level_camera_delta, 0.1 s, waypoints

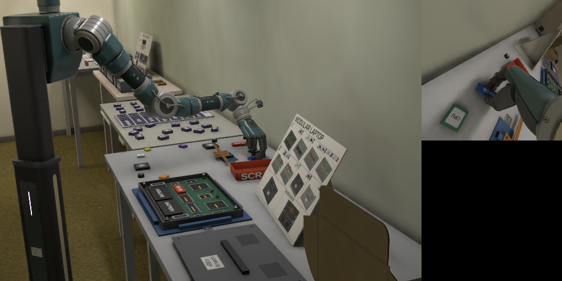R 144 685 2142, -1 100 0, 57 1 -82, 18, tips 15 30 124, 23 62 126, 6 63 125, -10 40 63, -21 39 56. Base. Camera 704, -1 28 96, 100 4 0

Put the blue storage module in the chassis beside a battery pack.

R500460480500500500486t501507499i499496499m500496499r500500496l501501499 B500500500
